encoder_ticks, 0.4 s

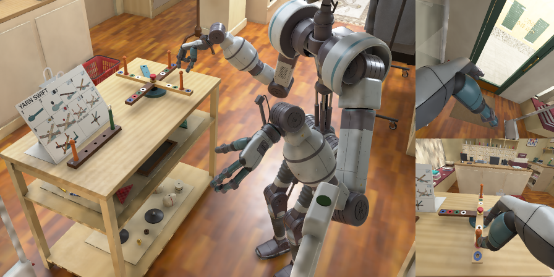R joints -11 22 55 134 30 -87 48, 350 -638 189, 42 15 -90, 41 -91 3, 23, tips 21 28 153, 23 88 155, 9 54 91. L joints 27 31 6 136 18 -97 95, 619 341 383, 70 -44 -57, -48 -87 10, 119, tips 21 14 152, 30 -130 154, 6 -130 154. Torso joints 561. Base. Camera 1029 1157 1182, -33 -72 -61, -91 41 1
1923,2298,2670,3570,2392,1058,2595,23,21,28,153,23,88,155,9,54,91,2361,2402,2121,3600,2255,946,3132,119,21,14,152,30,-130,154,6,-130,154,561,0,0,2048

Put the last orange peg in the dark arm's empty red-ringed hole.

2027,2388,2550,3587,2331,948,2707,21,21,28,153,23,87,155,9,54,93,2361,2402,2122,3601,2256,945,3132,119,21,13,152,30,-130,154,6,-130,154,561,0,0,2048
